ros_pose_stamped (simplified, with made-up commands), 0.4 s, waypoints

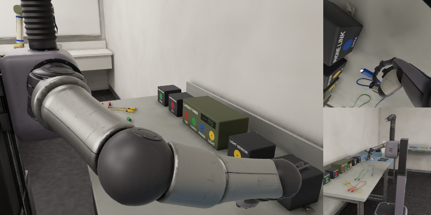R 468 -239 893, 23 96 -13, -12 -11 -99, 0, tips 14 30 91, 19 43 92, 5 37 53, -9 36 47. Base. Camera 88 -693 1292, 33 88 -33, 93 -36 -1
pose: {position: {x: 0.4676, y: -0.2391, z: 0.8930}, orientation: {x: -0.743, y: 0.123, z: -0.048, w: 0.657}}
gripper: {position: 0.0000}
thumb: {thumb_x: 0.0144, thumb_y: 0.0301, thumb_z: 0.0907}
index: {index_x: 0.0186, index_y: 0.0430, index_z: 0.0918}
middle: {middle_x: 0.0053, middle_y: 0.0375, middle_z: 0.0529}
ring: {ring_x: -0.0085, ring_y: 0.0360, ring_z: 0.0470}
base: {forward: 0.0000, left: 0.0000, turn_left: 0.000}

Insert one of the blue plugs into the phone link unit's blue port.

pose: {position: {x: 0.5037, y: -0.2465, z: 0.8681}, orientation: {x: -0.730, y: 0.140, z: -0.061, w: 0.666}}
gripper: {position: 0.0006}
thumb: {thumb_x: 0.0156, thumb_y: 0.0411, thumb_z: 0.0854}
index: {index_x: 0.0180, index_y: 0.0332, index_z: 0.0858}
ring: {ring_x: -0.0085, ring_y: 0.0353, ring_z: 0.0472}
base: {forward: -0.0002, left: 0.0000, turn_left: 0.000}
